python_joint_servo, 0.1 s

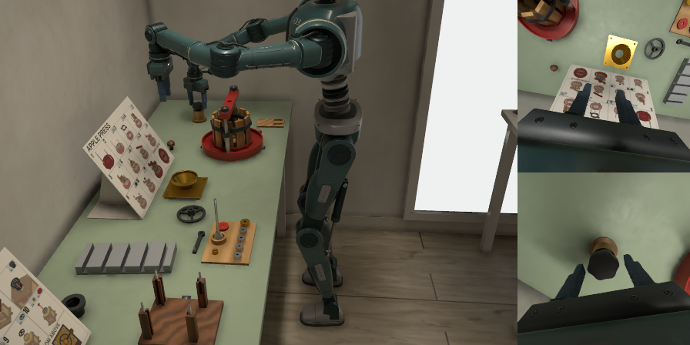R joints 69 30 -90 47 -97 70 139, 585 -301 80, 0 -1 -100, -86 51 0, 70. L joints 94 35 -87 73 -89 97 -142, 560 223 335, 0 1 -100, 1 100 1, 44. Torso joints 494. Base. Camera 43 1803 973, 11 -86 -51, -99 -11 -4
right.servo_j([1.210, 0.527, -1.569, 0.820, -1.687, 1.227, 2.424])
right.gripper.move(0.070)
left.servo_j([1.641, 0.611, -1.514, 1.279, -1.548, 1.689, -2.484])
left.gripper.move(0.044)
torso.move(0.494)
base.move(0.000, 0.000, 0.000)

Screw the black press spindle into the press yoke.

right.gripper.move(0.030)
